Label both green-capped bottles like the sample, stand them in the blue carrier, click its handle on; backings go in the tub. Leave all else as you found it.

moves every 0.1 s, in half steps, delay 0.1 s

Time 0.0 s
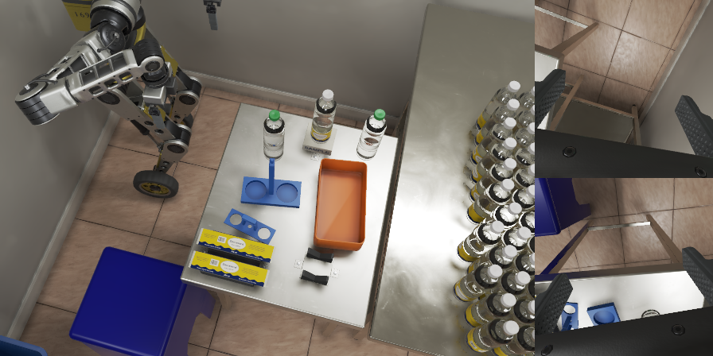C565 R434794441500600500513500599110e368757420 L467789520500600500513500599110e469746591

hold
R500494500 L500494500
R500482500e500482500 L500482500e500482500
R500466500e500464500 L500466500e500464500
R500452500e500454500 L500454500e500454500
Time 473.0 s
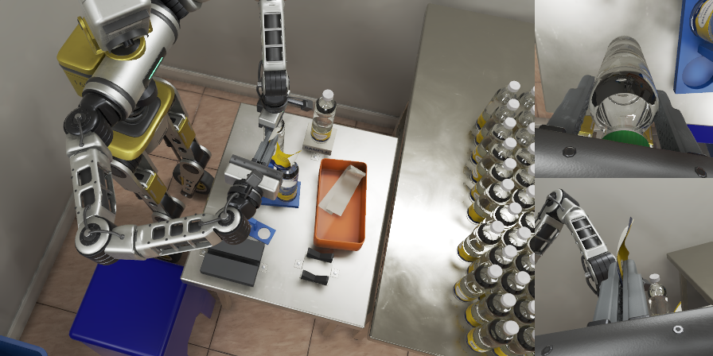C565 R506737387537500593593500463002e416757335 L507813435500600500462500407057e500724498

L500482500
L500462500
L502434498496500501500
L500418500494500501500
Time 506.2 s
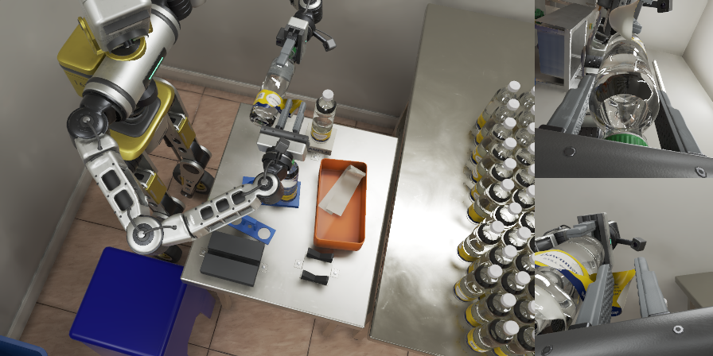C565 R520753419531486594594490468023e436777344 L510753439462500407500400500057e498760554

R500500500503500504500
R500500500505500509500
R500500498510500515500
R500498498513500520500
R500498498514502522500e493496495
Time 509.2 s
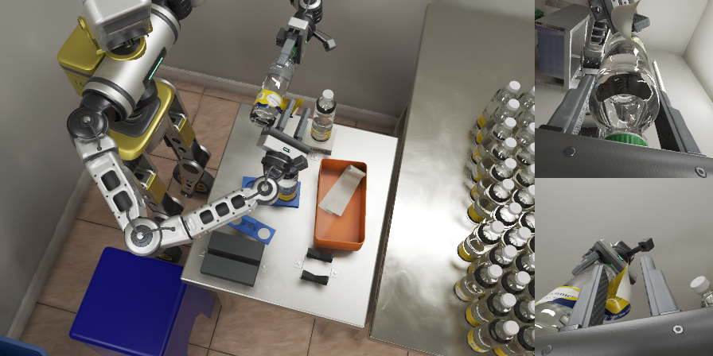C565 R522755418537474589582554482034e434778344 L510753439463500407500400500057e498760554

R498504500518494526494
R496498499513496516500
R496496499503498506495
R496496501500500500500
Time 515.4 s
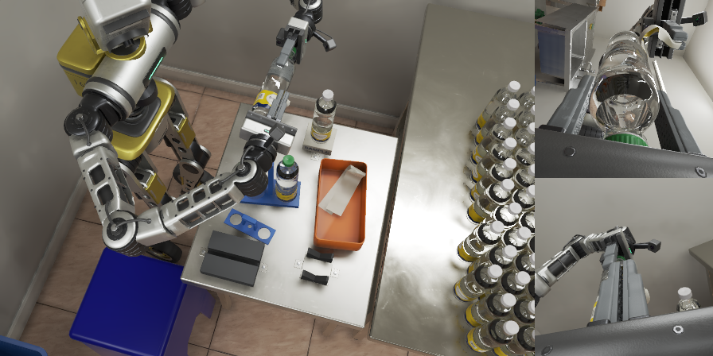C565 R512736414532501595594513468002e429758340 L510754439462500407500400500057e498760554

R498492500
hold
hold
R498498498500500498500
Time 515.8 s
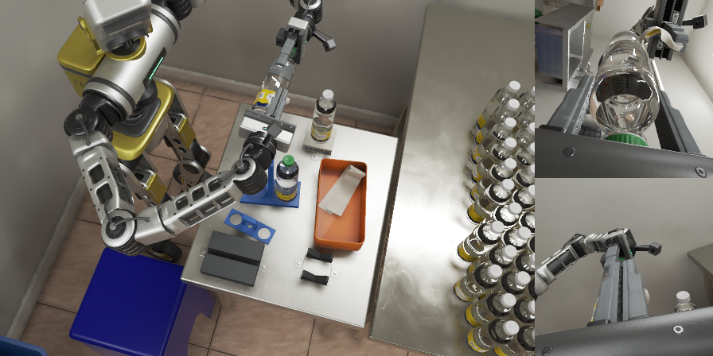C565 R511735414533501595594511468002e429758340 L510753439462499407500400501057e498760554

R498496498
R498492498500500498500
R498490500497500496500
R496488501497500494500
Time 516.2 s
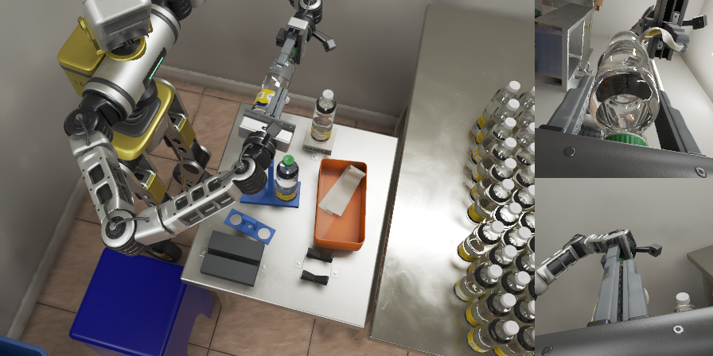C565 R511734414533501595594509468002e429757340 L510753439462498407500400502057e498760554

R496488501
R498488498499500496500
R498488498499500496500
R498490500
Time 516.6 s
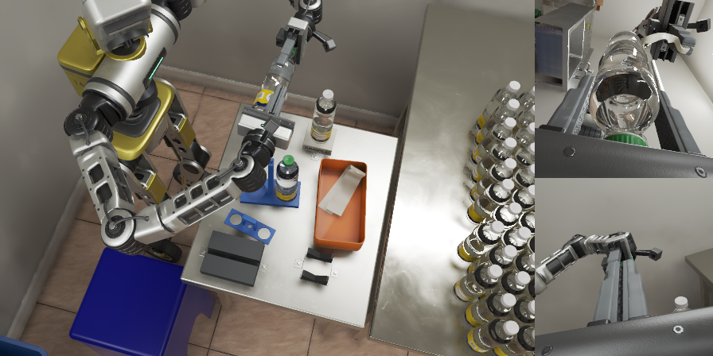C565 R511731414533500595594505467002e429757340 L510754439462500407500400500057e498760554

R498492502
R498490502
R496490501
R496490501
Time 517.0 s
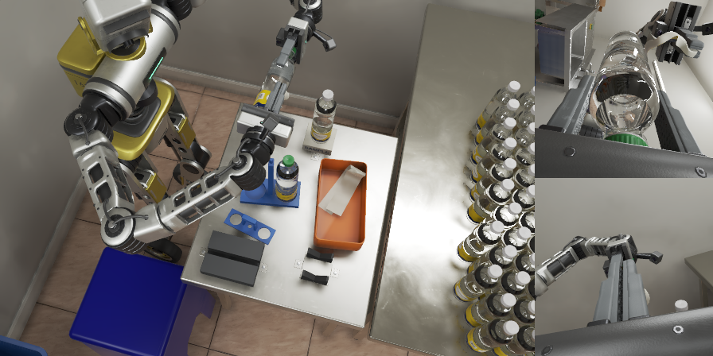C565 R510729414533500595594505467002e429756340 L510754439462500407500400500057e498760554

R496488501
R496488501
R498490502
hold
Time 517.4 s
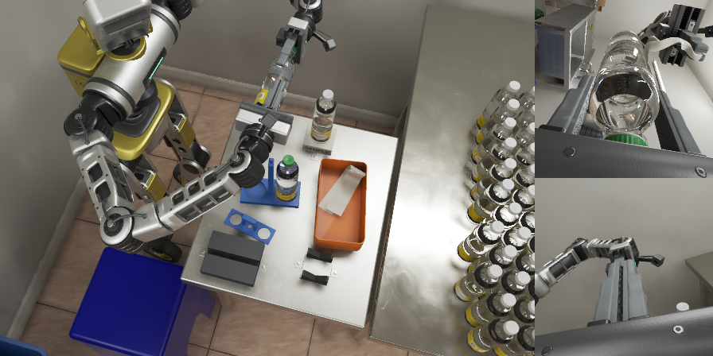C565 R510727414533500595594505467002e429755340 L510753439462500407500400500057e498760554

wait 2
R500500498
R505500495501500504500
R509500495501500508500
R510498497502500510500
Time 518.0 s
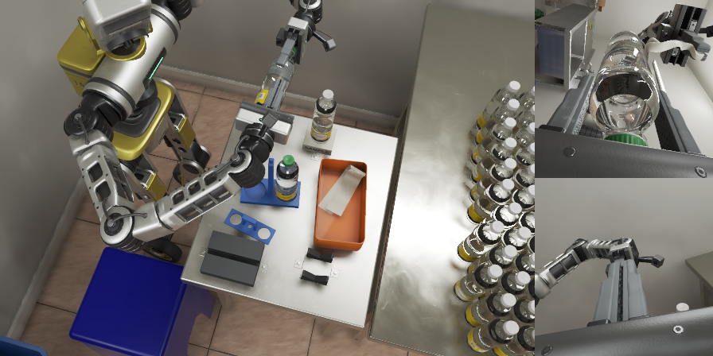C565 R510727414533501595594507467002e429754340 L510753439463500407500400500057e498760554

R508494497503502510500
R507492495503502510500
R507492495504500512500
R508492497504500512500
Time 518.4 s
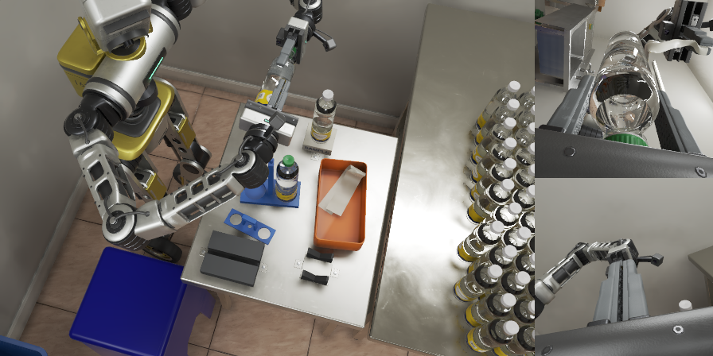C565 R512726413533501594593514467002e430753341 L510753439463500407500400500057e498760554

R508492499504500512500
R506490499503500510500
R504488499503500510500
R502488500503500508500
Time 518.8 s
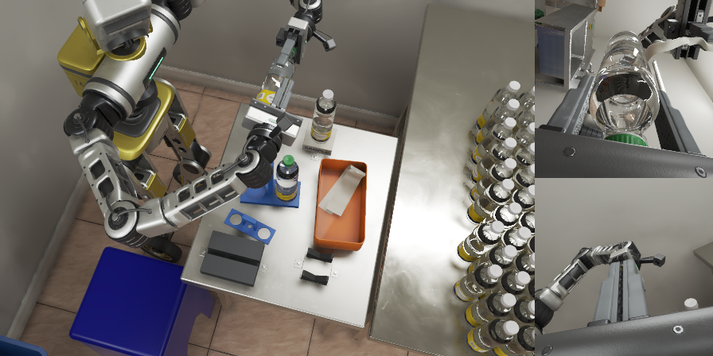C565 R514724412533501594592524468002e432751342 L510754439463500407500400500057e498760554

R500488500501500506500
R498488500501500504500
R498488500503500504500
R498488500503500504500
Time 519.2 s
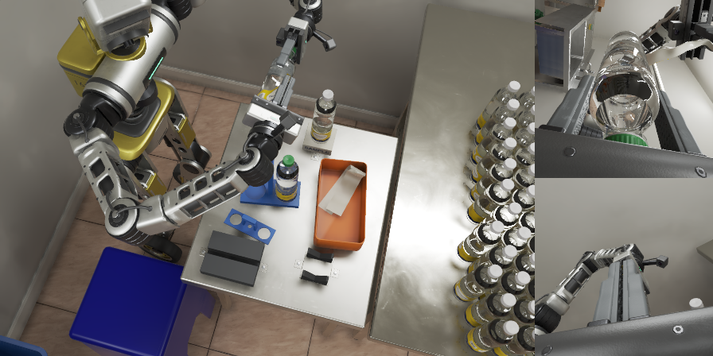C565 R514722412533502595591528468002e432750343 L510754439463500407500400500057e498760554

R498486500501500504500
R496490501501500504500
R498496500
hold
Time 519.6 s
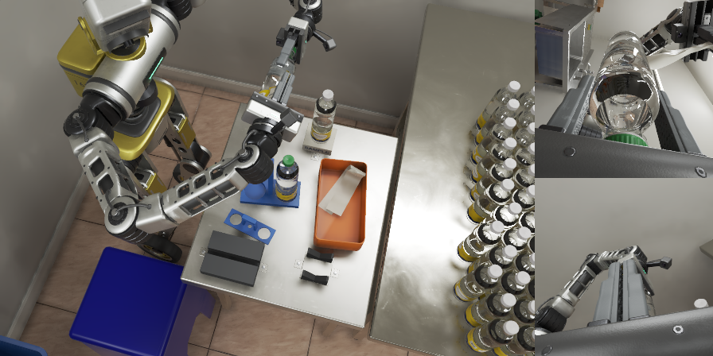C565 R514720413532502595590531469002e432749343 L510753439463499407500400501057e498760554

hold
R502500500506502513500
R506504497512502528500
R511508494513500532500
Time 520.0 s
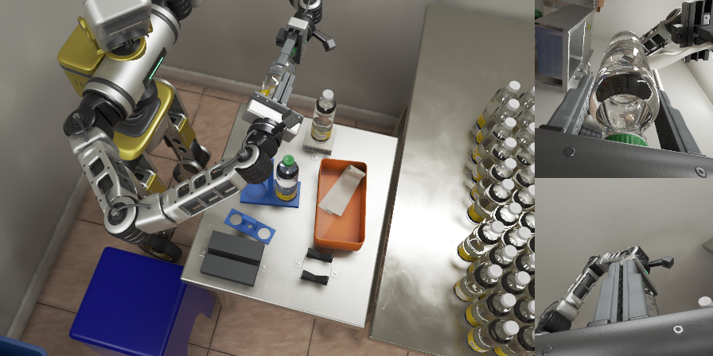C565 R514720412533501594586541470002e432748343 L510753439463499407500400501057e498760554

R519512493510500529500e509492507
R523518492511500531500e509494507
R527520490511500533500e516496510
R527524490511500535500
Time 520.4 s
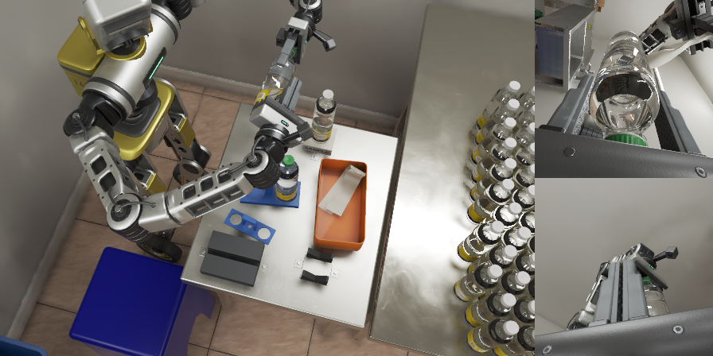C565 R518723411533500594576560473002e434748344 L510753439463500407500400500057e498760554

R525524492511500535500
R523526490511502535500
R521528493511502535500
R517528493511500531500
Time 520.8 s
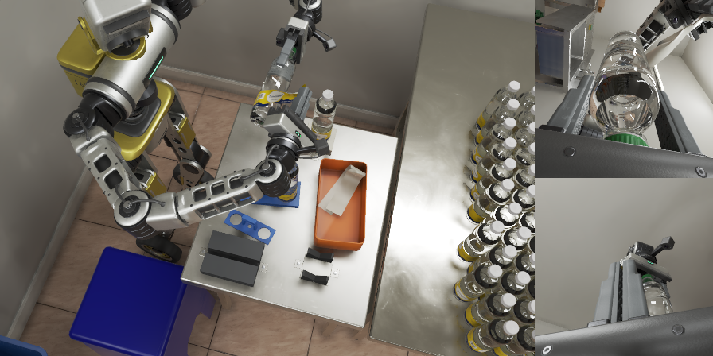C565 R524728409533501594557579479002e437748346 L510753439463500407500400500057e498760554

R515524494510500527500
R512520496507500521500
R506512499506500515500
R502506498
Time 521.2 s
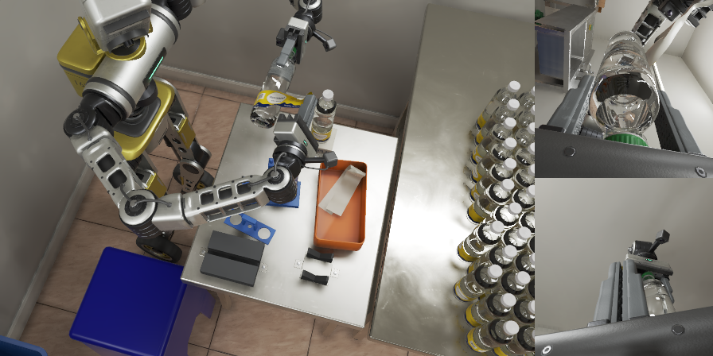C565 R527734408533501594541590485002e439750347 L510753439463500407500400500057e498760554

R500502498
hold
hold
R502502502501500504500
R504506501501500508500
